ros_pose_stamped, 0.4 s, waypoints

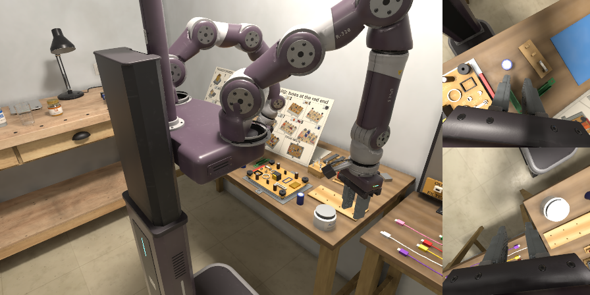R 239 -416 156, 0 1 -100, 32 95 1, 33. L 372 117 91, -32 28 -91, 65 76 0, 24. Base. Camera -385 -696 678, 52 71 -47, 79 -61 -5
right_pose: {position: {x: 0.2389, y: -0.4163, z: 0.1562}, orientation: {x: 0.162, y: 0.987, z: 0.007, w: 0.001}}
right_gripper: {position: 0.0332}
left_pose: {position: {x: 0.3717, y: 0.1174, z: 0.0914}, orientation: {x: -0.341, y: -0.915, z: -0.076, w: 0.202}}
left_gripper: {position: 0.0238}
base: {forward: 0.0000, left: 0.0000, turn_left: 0.000}

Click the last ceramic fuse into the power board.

right_pose: {position: {x: 0.2386, y: -0.4164, z: 0.1564}, orientation: {x: 0.162, y: 0.987, z: 0.007, w: 0.001}}
left_pose: {position: {x: 0.3705, y: 0.1826, z: 0.0871}, orientation: {x: -0.046, y: -0.975, z: -0.010, w: 0.219}}
left_gripper: {position: 0.0288}
base: {forward: -0.0001, left: 0.0000, turn_left: 0.000}
